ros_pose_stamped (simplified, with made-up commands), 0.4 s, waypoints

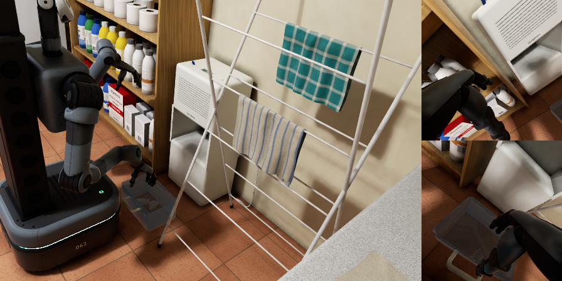R 353 -107 204, -22 0 -98, 98 0 -22, 80, tips 17 -2 124, 28 95 125, 6 95 125, -17 95 121. L 440 161 592, 0 0 -100, -100 0 0, 96, tips 17 13 122, 29 -106 123, 6 -107 125, -18 -107 121. Camera -350 -1236 1321, 60 59 -53, 75 -65 12
right_pose: {position: {x: 0.3527, y: -0.1074, z: 0.2042}, orientation: {x: -0.702, y: -0.704, z: 0.076, w: 0.079}}
right_gripper: {position: 0.0800}
right_thumb: {thumb_x: 0.0170, thumb_y: -0.0016, thumb_z: 0.1239}
right_index: {index_x: 0.0280, index_y: 0.0950, index_z: 0.1246}
right_middle: {middle_x: 0.0056, middle_y: 0.0947, middle_z: 0.1247}
right_ring: {ring_x: -0.0169, ring_y: 0.0953, ring_z: 0.1212}
left_pose: {position: {x: 0.4397, y: 0.1607, z: 0.5921}, orientation: {x: 0.707, y: -0.707, z: 0.000, w: 0.000}}
left_gripper: {position: 0.0960}
left_thumb: {thumb_x: 0.0168, thumb_y: 0.0127, thumb_z: 0.1220}
left_index: {index_x: 0.0291, index_y: -0.1060, index_z: 0.1235}
left_middle: {middle_x: 0.0056, middle_y: -0.1069, middle_z: 0.1246}
left_ring: {ring_x: -0.0180, ring_y: -0.1070, ring_z: 0.1210}

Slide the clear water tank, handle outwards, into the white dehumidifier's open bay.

right_pose: {position: {x: 0.3474, y: -0.1092, z: 0.1644}, orientation: {x: -0.703, y: -0.704, z: 0.074, w: 0.075}}
right_gripper: {position: 0.0797}
right_thumb: {thumb_x: 0.0171, thumb_y: -0.0018, thumb_z: 0.1238}
right_index: {index_x: 0.0280, index_y: 0.0946, index_z: 0.1254}
right_middle: {middle_x: 0.0056, middle_y: 0.0949, middle_z: 0.1247}
right_ring: {ring_x: -0.0174, ring_y: 0.0951, ring_z: 0.1212}
left_pose: {position: {x: 0.4396, y: 0.1609, z: 0.5914}, orientation: {x: 0.707, y: -0.707, z: 0.000, w: 0.000}}
